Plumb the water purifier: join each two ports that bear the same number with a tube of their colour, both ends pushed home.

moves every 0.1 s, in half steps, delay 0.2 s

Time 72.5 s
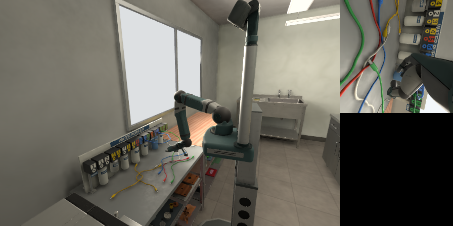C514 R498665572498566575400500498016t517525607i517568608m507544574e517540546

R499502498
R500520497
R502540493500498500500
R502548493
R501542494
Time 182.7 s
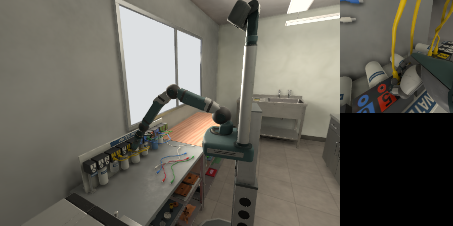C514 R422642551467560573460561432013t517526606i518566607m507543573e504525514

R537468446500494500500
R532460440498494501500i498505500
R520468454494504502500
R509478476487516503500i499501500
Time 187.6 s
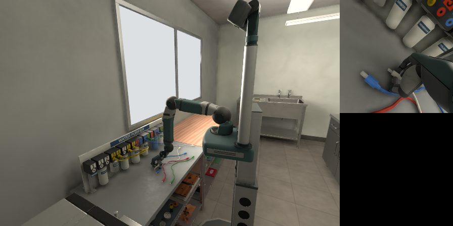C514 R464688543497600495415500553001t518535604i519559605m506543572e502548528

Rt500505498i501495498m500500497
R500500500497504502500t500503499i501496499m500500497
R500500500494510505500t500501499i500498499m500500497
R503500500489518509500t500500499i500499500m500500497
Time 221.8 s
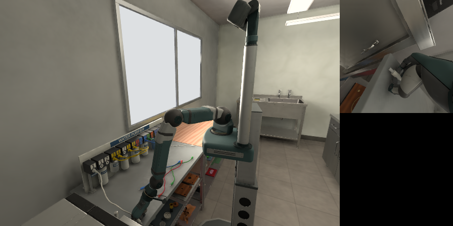C514 R449687421479596519434500425005t518532606i518561607m506543574e502552449

R497500500487524487500t500499501i500502501m500500501
R494500499483528485500
R494500499483530485500
R493502498482530486500
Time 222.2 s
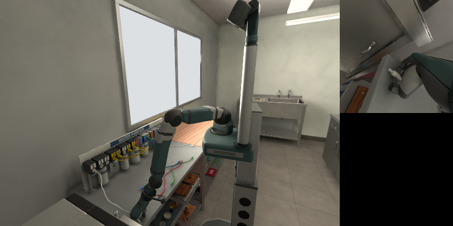C514 R449687421489599513424500435005t518533606i518561608m506543574e502552450

R495502496481530489500
R494500495481528489500
R492500496483528491500i499501500
R491500495481530492500
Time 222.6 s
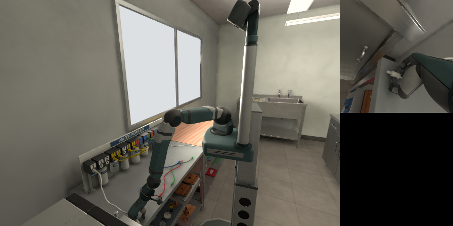C514 R448687420499600501412500453005t518532606i518562608m506543575e501553450

R494500495480530493500
R494500495480530493500i500499500
R495502496480528493500i500499500
R495502496478528494500
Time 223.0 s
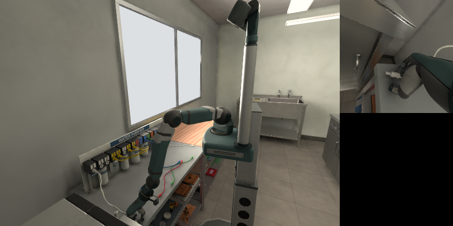C514 R447687418503599489405500469006t518532607i518563608m507543575e501554451

R495502496478528497500
R496502498476528498500
R497502500476526498500
R498502501483518498500m499501499
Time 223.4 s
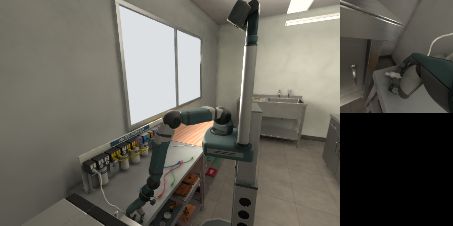C514 R446687416502596471400500491006t517532606i518562608m507543575e500556451

hold
hold
hold
Rt500502499i500498499
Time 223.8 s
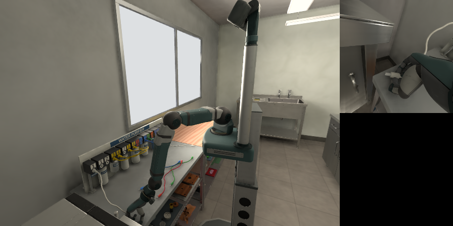C514 R446687416501593464400500500006t517532606i518562608m506544574e500556452

Rt501510496i502491496m501500499
Rt502518491i503484491m501500497
R500500500t503520489i504482489
Rt502515492i502486492m500500497
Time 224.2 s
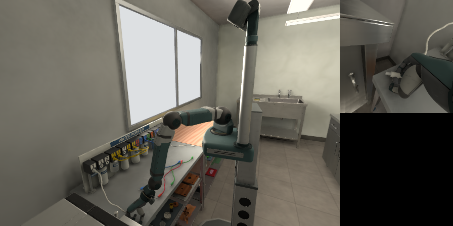C514 R446688416501593464400500500001t518535605i520559607m506544572e500557452

Rt501510495i499490495m500500497
Rt501509496i502491496m500500497
Rt500507497i501492497m500500497
Rm500500497
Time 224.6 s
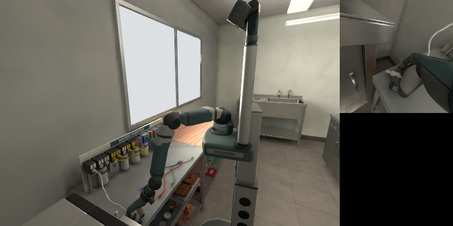C514 R446688416501593464400500499001t518536605i518559607m507544569e500557452

R498494504497504500500t500508496m500500497
R493488508495508496500m500500497
R485480517492514493500
R478474524493520490500m500501498
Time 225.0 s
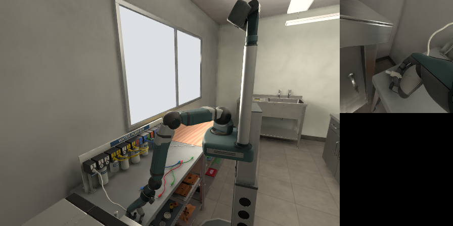C514 R445686417500593462400501502001t518535606i518559607m507544565e500556452

R473468534489526489500
R466464541487530487500
R463464547486534485500
R463462547486534485500
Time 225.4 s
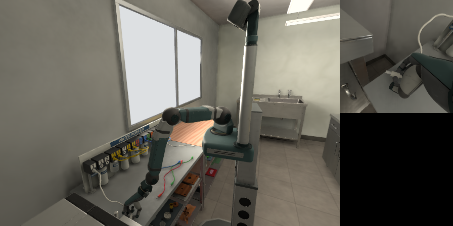C514 R440680423500590455402509519002t518535606i518559607m507545563e499550457

R463464547486534485500
R461464545486534488500
R463468544486534488500
R464468545486534488500
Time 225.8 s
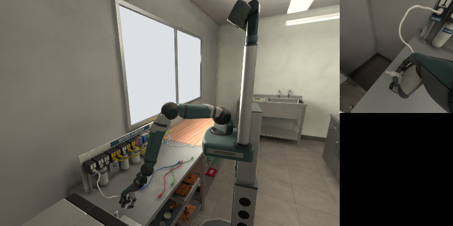C514 R433674430498585448410521537002t518535606i518559607m507545563e498546461

R467470543487534487500
R466470541487534487500
R471474538486534488500
R473478534486534488500
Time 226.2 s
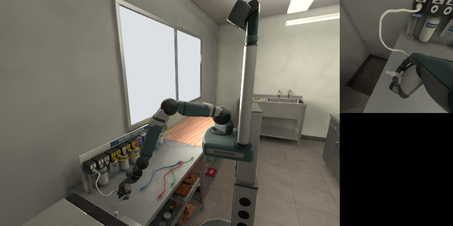C514 R425666439491579440425534557002t518535606i518559608m507545563e497541468

R479482529486534488500
R481484525486534488500
R483486523486534488500
R481488525487534487500
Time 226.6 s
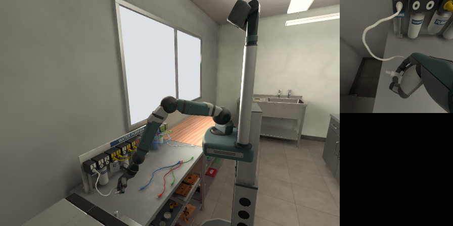C514 R420662445482574435444547568002t518535606i518559608m507545563e497539471

R478486527487534487500
R474482532489536489500
R472478536487536490500
R469478539488536491500
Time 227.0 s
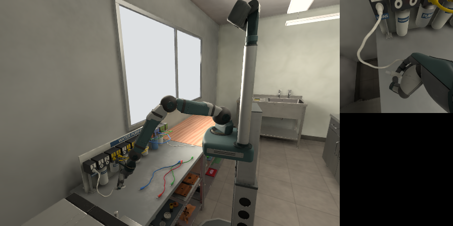C514 R415659450472570434466557575002t518535606i518559608m507545563e496538474

R468476540490536490500
R466476541490536490500t501509496i502491495
R463476541490536490500t501511494i502489493
R465476542490536490500t502513493i503487492
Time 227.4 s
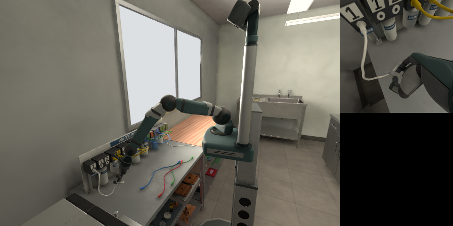C514 R408654458460566437490565575002t518535606i518559608m507545563e496538477

R465476542490536490500t502515492i503485491
R463476541490536490500t502517491i503484490
R463478541491536492500t503518489i502482488
R463476541491538492500
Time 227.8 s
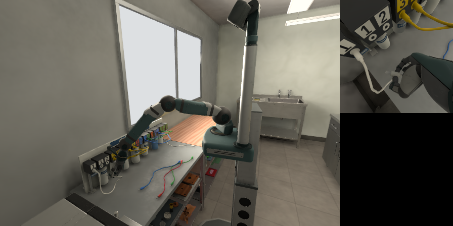C514 R400649466449565444513571570001t518536605i520559607m507545563e495540481

R465480537491538492500t503519489i504481488
R466482534491536492500i504481488
R472488526494532492500
R480490520495526494500
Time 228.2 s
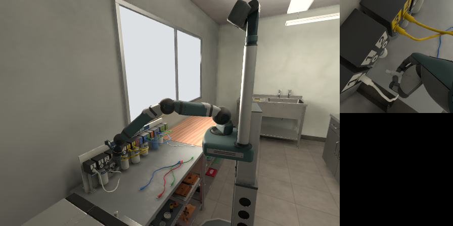C514 R393645474440565454535573558000t519537605i518559607m507545563e493546484

R487496513496518495500
R490498507498512497500t501516492i503483490
Rt501512495i503487493m500500498
Rt500508497i501490495
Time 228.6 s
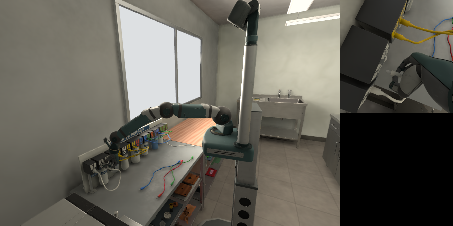C514 R390644477437566461546573550000t519537605i519559607m507545563e492551485

Rt501507497m500500499
Rt500508496
hold
R500500500500502500500
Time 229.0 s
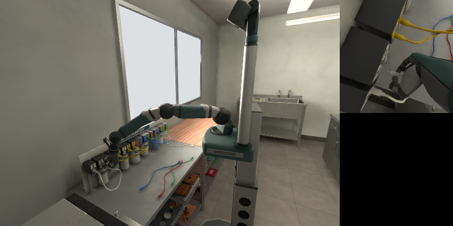C514 R389644477436566461546573550001t519536606i518559607m507545561e492552485

R498498501498504504500
R494498502497506510500
R492496503499508511500
R492496503497508510500
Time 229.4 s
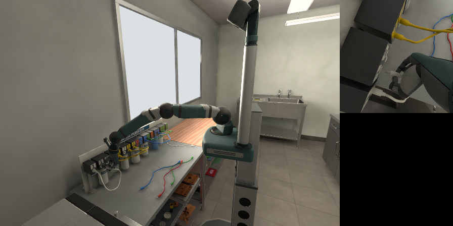C514 R389644478433564462545575548001t518536606i518559607m507545561e492550485

R491496505499506508500
R489500506
R489500509
R490500507
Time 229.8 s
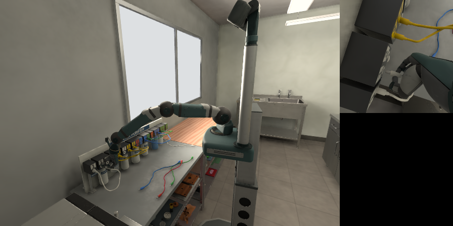C514 R387643478428560464543578545001t518536606i518559607m507545561e492549485

R490498507
R489498506t501509496i502490494m500500501
R486498508t502511495i503488493
R483498511t502513493i503486491
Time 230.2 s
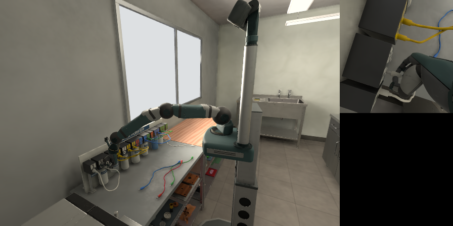C514 R385643479429560464543578546001t517536605i518559607m507545562e492552485

R483498511t504515493i503484490
R501496502t504516493i501482488
Rt505516492i503483490
hold
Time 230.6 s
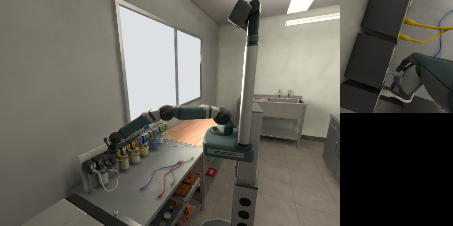C514 R385643479428560464543578545000t515538604i518559607m507545562e492553486

R497502500t504516491
hold
R497500500
Rt504517490i504481488
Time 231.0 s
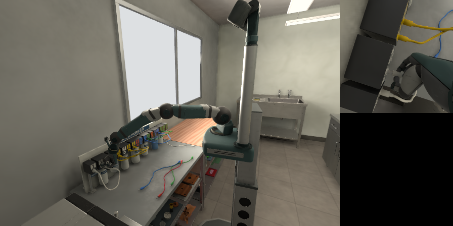C514 R385643480428560464543578545000t516538604i518559607m507545562e492552486

hold
hold
Rt504517491
hold
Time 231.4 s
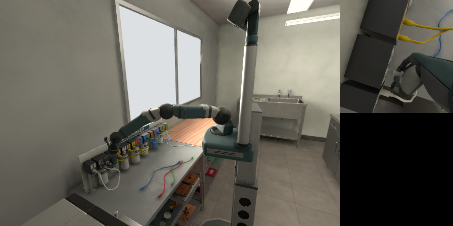C514 R385643480428560464543578545000t516538603i519559607m507545562e492552486

R502500499
R509500495500498500500
R515500491
R512498493t504513493i503484491
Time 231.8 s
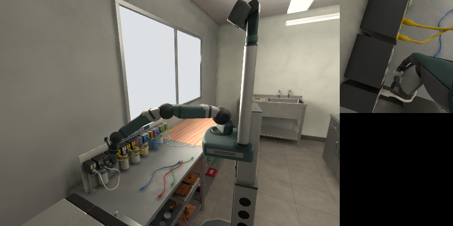C514 R385643479428560464542578546000t516538604i519559607m507545562e492551485

R506498498t503511495i502486493
hold
Rt502508497i501490494
Ri498489494
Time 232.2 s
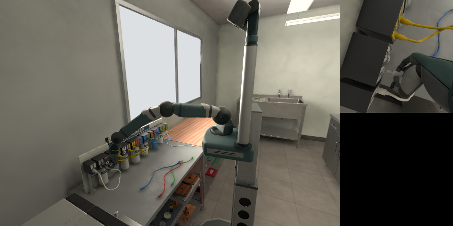C514 R387643478429560464542578546000t516538604i521559608m507545562e493549485

Rt503508497i498490494
hold
hold
hold
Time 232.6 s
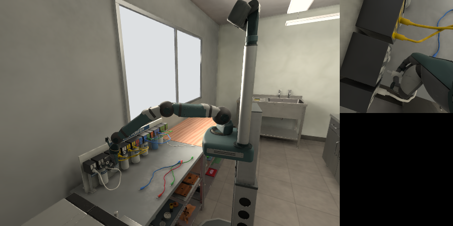C514 R387643478429560464542578546000t517537605i518559608m507545562e493549485

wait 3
R497502502501500504500
R492506503500500510500
R491504505500500510500
R489502506
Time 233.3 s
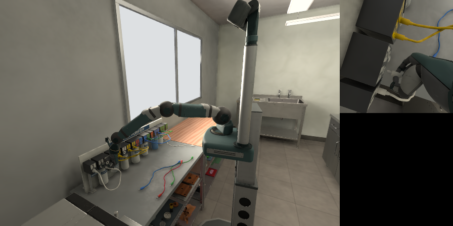C514 R387643478428558463541579546000t517537605i518559608m507545562e493549485

R489498506
R490500507
R490500507
R489500509
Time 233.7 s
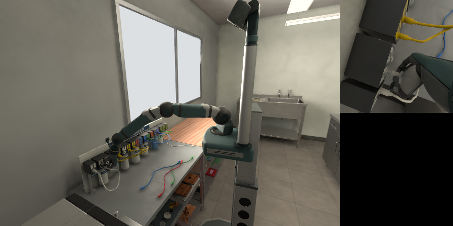C514 R385644479426556463538580546000t517537605i518559608m507545562e492550485

R486498508t503511495i503488493
R485498509t503513494i503486492
R483498508t503515492i502484490
R500500500500500500500t504517491i502482488
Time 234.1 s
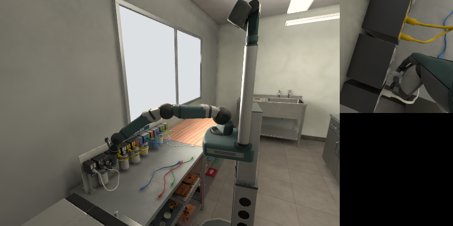C514 R383644480426556464538580546000t517537604i521559608m507545562e492553486

R502500499t505518491i504481488
hold
hold
hold
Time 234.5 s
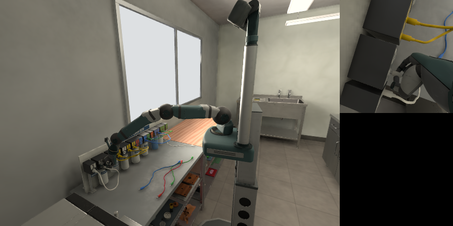C514 R383644480426556464539580546000t516538604i518558608m507545562e492553486

hold
R494496505497508500500t505519490i504481487
R485496507495516496500
R479496509495514496500
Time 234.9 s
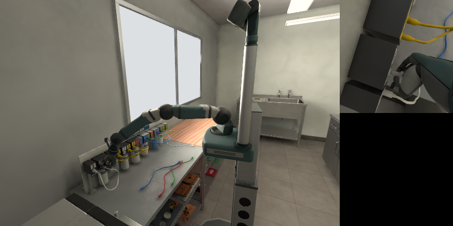C514 R383644480426557465539580545000t516538604i518558608m507545562e492553486

R476498511
R476496511
R475494510
R474494505
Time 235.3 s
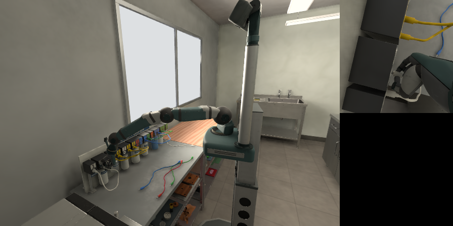C514 R381644481425558468544580541000t513539603i519559608m507546562e492559486

R475492504
R480494503
R485496504
R489498506500500503500
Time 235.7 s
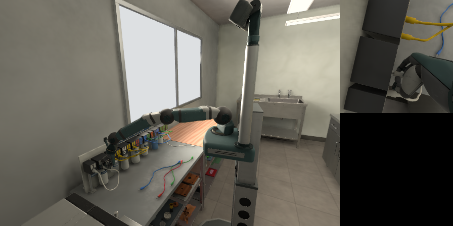C514 R381644481425558468544580541000t513540603i518559608m507546561e491560486

R495498506
R499498506
R502500503
R502498503
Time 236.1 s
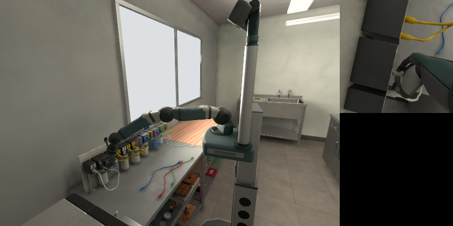C514 R381644481424557468543580540000t513539603i519559608m507546562e491557486

R501498502
hold
hold
R494498505501500502500t506518489
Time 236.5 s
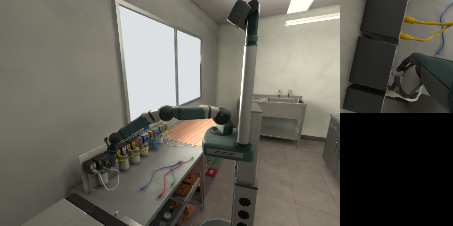C514 R382644480424557468543581540000t514539604i519559608m507546562e492555486

R489498506501498502500
R485496504
R481494502
R477492500
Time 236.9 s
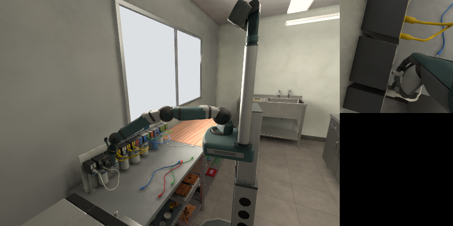C514 R381644480425557467543580541000t514539603i519559608m507546562e492557486

R476492501500500503500
R476492501
hold
R476492498t506516491
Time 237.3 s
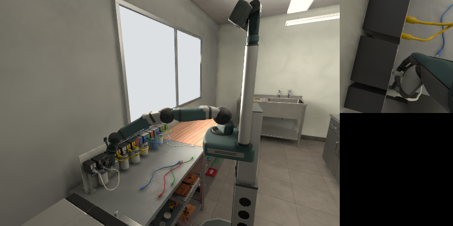C514 R381643480425557467543580541000t513540603i518559608m507547561e492559486

hold
hold
hold
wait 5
R477494503
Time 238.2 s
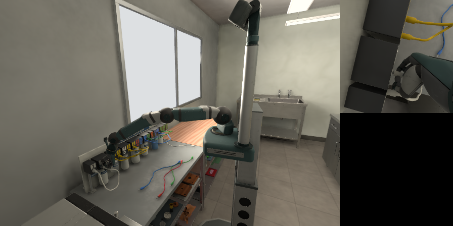C514 R381643480425557467543580541000t513540603i518559608m507547561e491559486

R478494507
R479494509
R480494513
R480494513
hold
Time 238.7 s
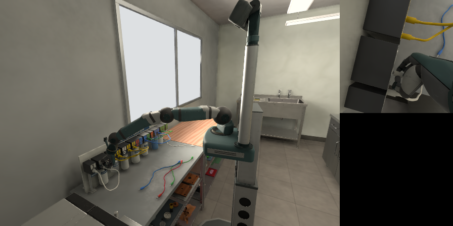C514 R381643480425557467543580541000t513540603i518559608m507547561e491558486

hold
R480494513
R482492516501500502500
R481492517
R482492519
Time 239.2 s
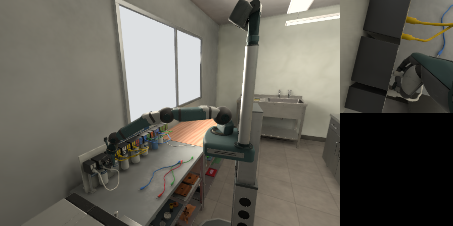C514 R381643481425557467543580541000t512540603i518559608m507546561e491559486

hold
hold
hold
R486494511
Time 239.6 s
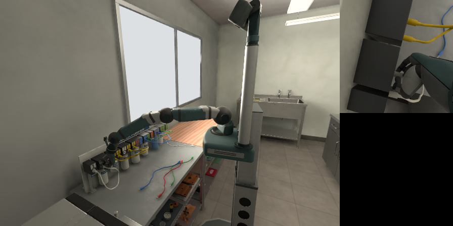C514 R380643482425557468543580541000t512539603i518559609m507546561e491559487

R486494511
R490494507
R497498502500500503500
R503500498
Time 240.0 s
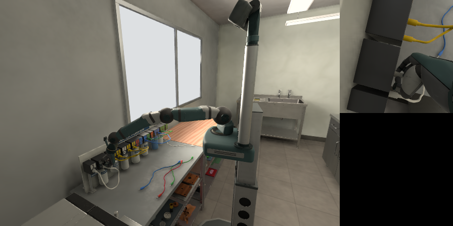C514 R380643482424557468543580541000t512539603i518559609m507546561e491559486

R509500493
R513502490
R514502492500500500500
R514500492
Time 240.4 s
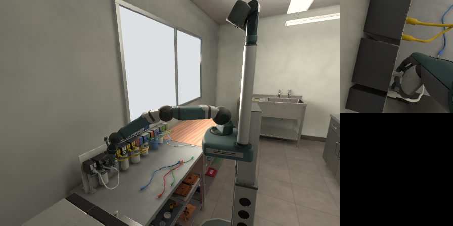C514 R381643481424556468542581541000t514538604i519558609m507546562e492556486

hold
R511500494
Rt505519489i504479485
hold
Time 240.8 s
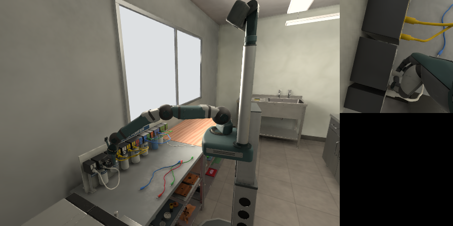C514 R382643480424556467542581541000t516538605i519558609m507546561e492554486

hold
R508500497
R507500499t503520488
R506500501
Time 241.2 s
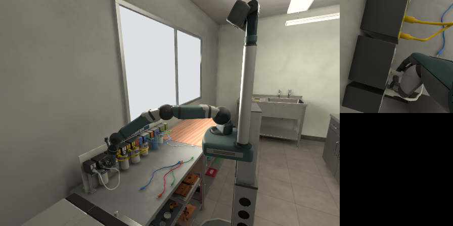C514 R382643480424556467542581541000t518538605i519557609m507546561e492553485

hold
R504500505
hold
R500498500500500500500
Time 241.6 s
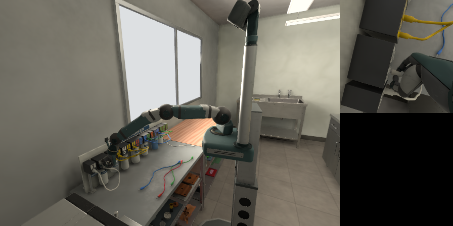C514 R383643479424556467542581542000t518539605i518557609m507546561e492553485

hold
hold
hold
R504500505
